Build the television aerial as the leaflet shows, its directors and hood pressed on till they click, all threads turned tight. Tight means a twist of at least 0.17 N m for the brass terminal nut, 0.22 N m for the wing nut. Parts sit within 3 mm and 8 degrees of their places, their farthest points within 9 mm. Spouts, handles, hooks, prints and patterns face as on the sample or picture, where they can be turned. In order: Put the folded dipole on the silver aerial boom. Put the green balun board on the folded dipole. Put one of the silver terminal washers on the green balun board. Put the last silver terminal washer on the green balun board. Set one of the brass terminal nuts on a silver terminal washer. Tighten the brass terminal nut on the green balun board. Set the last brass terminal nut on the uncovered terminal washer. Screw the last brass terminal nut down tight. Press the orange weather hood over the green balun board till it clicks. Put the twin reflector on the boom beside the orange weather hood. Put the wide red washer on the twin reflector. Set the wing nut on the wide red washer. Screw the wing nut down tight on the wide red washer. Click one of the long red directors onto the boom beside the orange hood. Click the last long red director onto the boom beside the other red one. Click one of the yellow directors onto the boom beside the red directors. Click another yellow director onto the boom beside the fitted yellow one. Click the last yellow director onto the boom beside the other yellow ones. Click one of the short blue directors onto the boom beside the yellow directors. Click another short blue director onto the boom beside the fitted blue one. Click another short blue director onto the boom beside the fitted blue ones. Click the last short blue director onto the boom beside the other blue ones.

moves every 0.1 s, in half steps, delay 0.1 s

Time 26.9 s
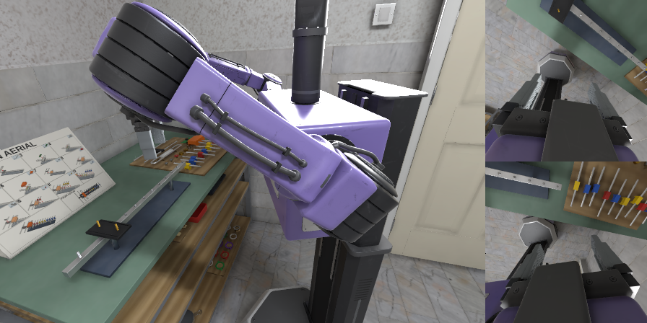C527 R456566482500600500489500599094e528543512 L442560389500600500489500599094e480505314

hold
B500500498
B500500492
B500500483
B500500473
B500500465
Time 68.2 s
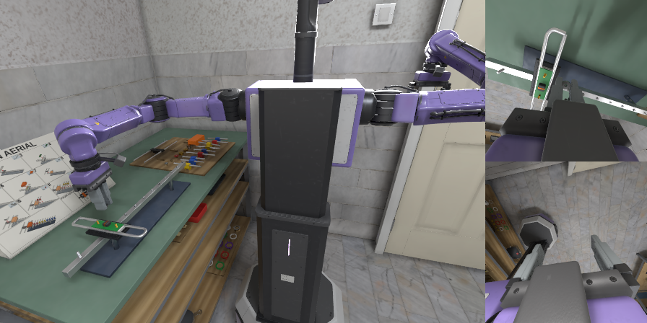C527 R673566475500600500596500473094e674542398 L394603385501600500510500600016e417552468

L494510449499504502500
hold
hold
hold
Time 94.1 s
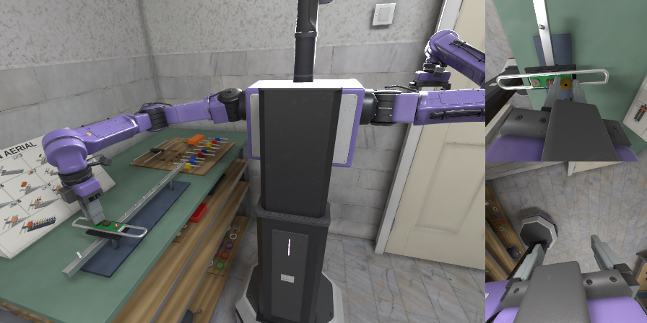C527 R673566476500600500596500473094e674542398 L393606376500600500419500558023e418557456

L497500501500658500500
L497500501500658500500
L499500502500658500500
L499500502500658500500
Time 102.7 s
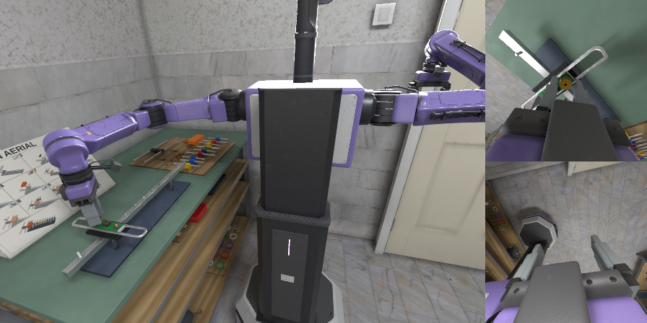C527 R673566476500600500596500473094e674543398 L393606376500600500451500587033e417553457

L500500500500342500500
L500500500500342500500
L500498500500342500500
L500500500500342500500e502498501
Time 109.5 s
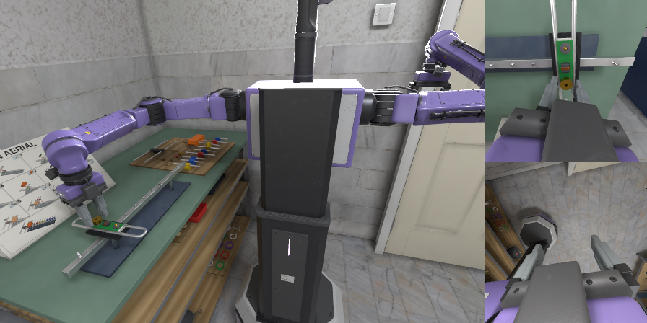C527 R673566476500600500596500473094e674543398 L393606376500600500457500410033e417551457

hold
L500500500500498500467
hold
hold
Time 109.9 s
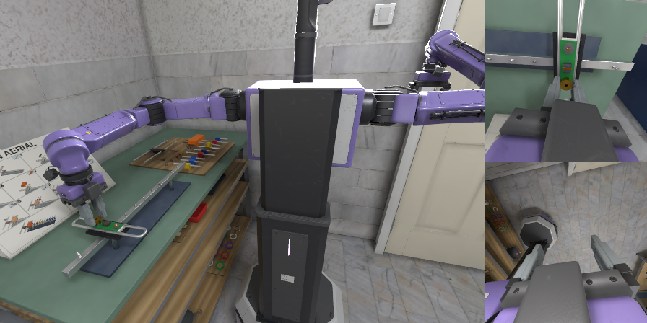C527 R673566476500600500596500473094e674543398 L393607376500600500462500407023e417551457

hold
L499500502500508500500e501506498
L499500502500546500500e503510499
L499500502500592500500
L499500502500630500500
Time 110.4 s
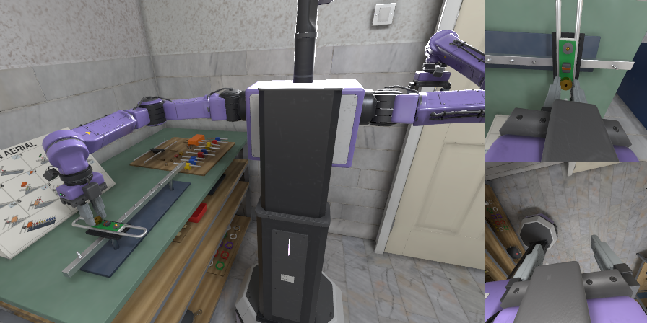C527 R673566476500600500596500473094e674543398 L393607376500600500458500409023e417552457

L499500502500648500500
L499500502500654500500
L499500502500656500500e502506501
L499500502500658500500
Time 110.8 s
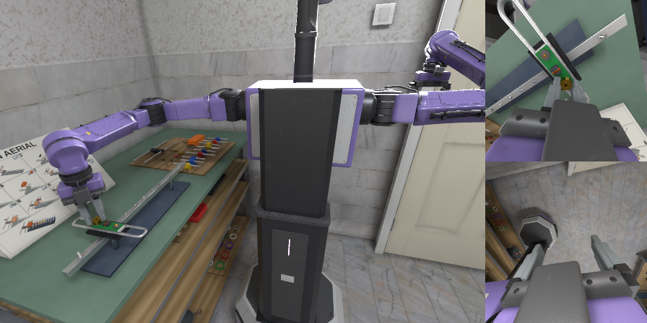C527 R673566476500600500596500473094e674543398 L393607376500600500409500459023e417552457

L499500502500658500500
L501500503500658500500
L501500503500658500500e501508498
L501500503500658500500
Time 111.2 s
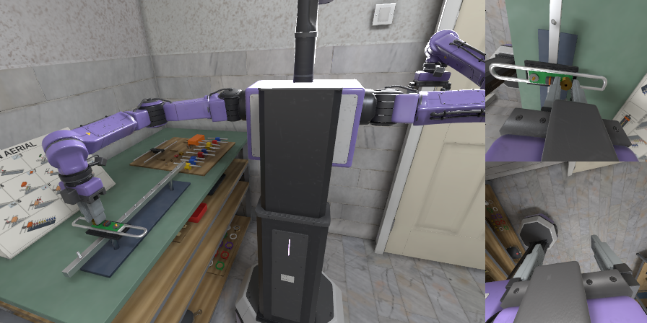C527 R673566475500600500596500473094e674543398 L393607376500600500408500540023e417553457

L502500501500658500500
L502500501500656500500
L502500501500656500500e501508498
L502500501500656500500
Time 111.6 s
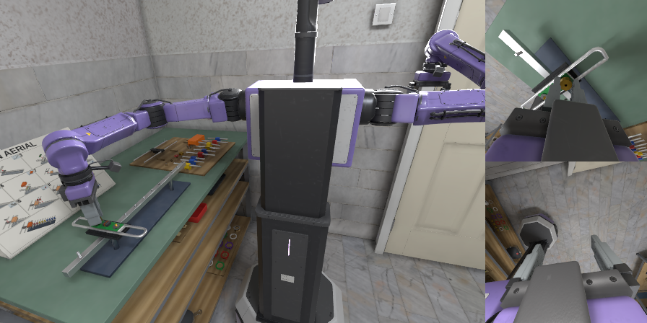C527 R673566476500600500596500473094e674543398 L393607376500600500469500595023e417554457

L502500501500658500500
L502500501500658500500e501510498
L502500501500658500500
L502500501500658500500
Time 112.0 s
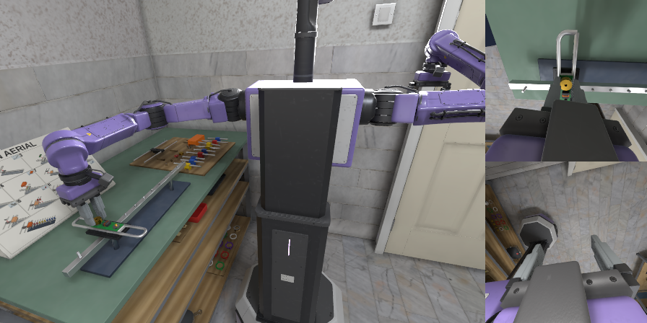C527 R673566475500600500596500473094e674543398 L393607376500600500549500587023e417555457

L500500500500650500500
L500500500500620500500e502510501
L500500500500582500510
L500500500500544500500
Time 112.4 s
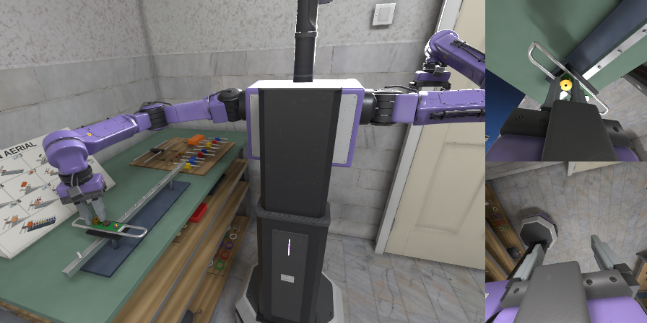C527 R673566476500600500596500473094e674543398 L393607376500600500597500526023e418556456

hold
hold
L500498500
hold
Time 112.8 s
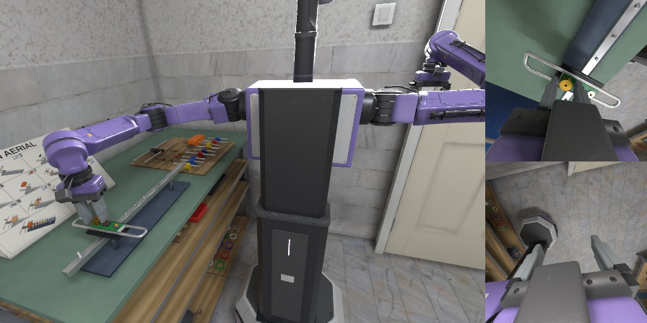C527 R673566476500600500596500473094e674543398 L393607376500600500600500507033e418557456

hold
hold
L500500500500454500500
L500500500500408500500
L500500500500368500500
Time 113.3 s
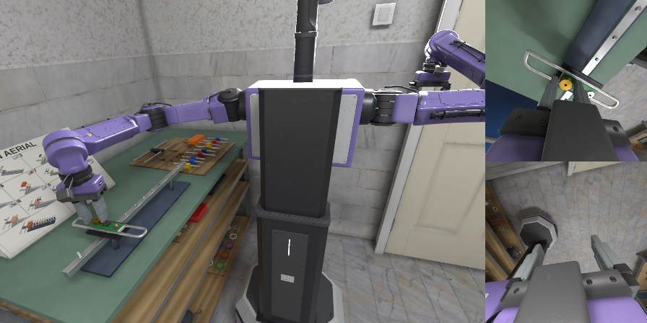C527 R673566476500600500596500473094e674543398 L393607376500600500599500516033e418557456

L499500502500350500500e499492502
L500500500500346500500
L500500500500344500500
L500500500500342500500e500496500
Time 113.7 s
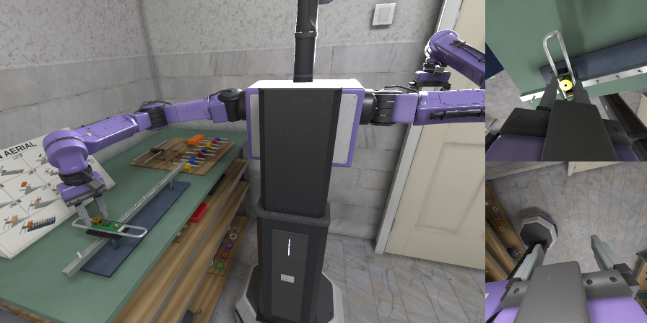C527 R673566476500600500596500473094e674543398 L393606376500600500560500580033e417555457

L500498500500342500500
L500500500500342500500
L500500500500344500500
L500500500500344500500e500496500
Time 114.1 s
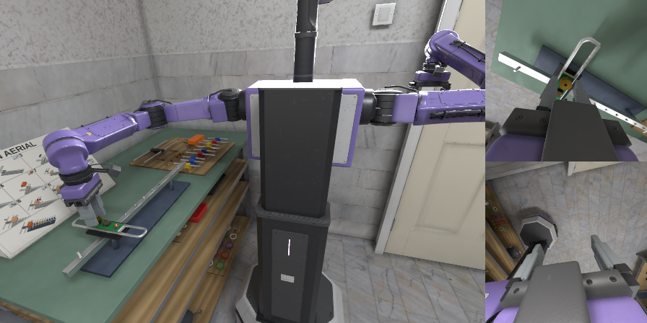C527 R673566476500600500596500473094e674543398 L393606376500600500480500598033e417554457

L500500500500344500500
L500498500500342500500
L500498500500342500500
L500500500500342500500
